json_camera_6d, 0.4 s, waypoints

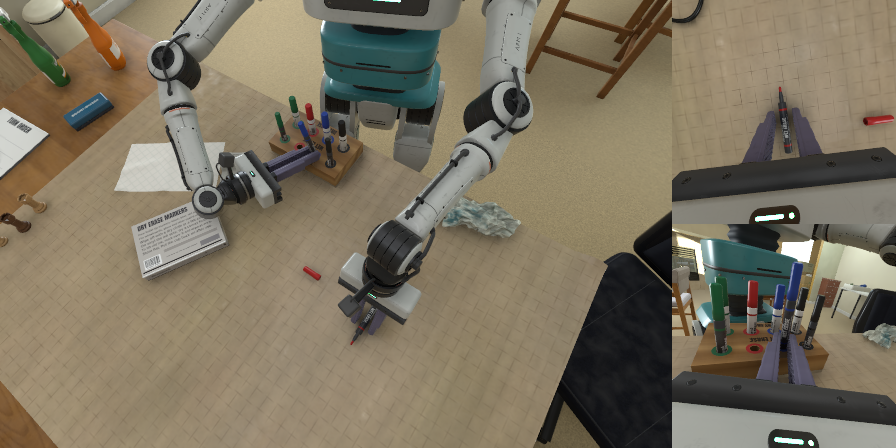R -58 -165 827, 81 -47 35, 58 71 -40, 12. L 57 193 694, -9 62 78, -82 -49 29, 29. Camera 1598, -7 -43 -90
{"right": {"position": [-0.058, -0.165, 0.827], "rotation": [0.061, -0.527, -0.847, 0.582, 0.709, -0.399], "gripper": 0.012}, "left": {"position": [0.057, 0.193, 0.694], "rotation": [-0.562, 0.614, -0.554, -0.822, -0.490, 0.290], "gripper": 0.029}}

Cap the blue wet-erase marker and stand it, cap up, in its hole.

{"right": {"position": [-0.056, -0.162, 0.836], "rotation": [0.094, -0.533, -0.841, 0.578, 0.717, -0.390], "gripper": 0.000}, "left": {"position": [0.057, 0.194, 0.694], "rotation": [-0.562, 0.615, -0.553, -0.822, -0.490, 0.290], "gripper": 0.029}}
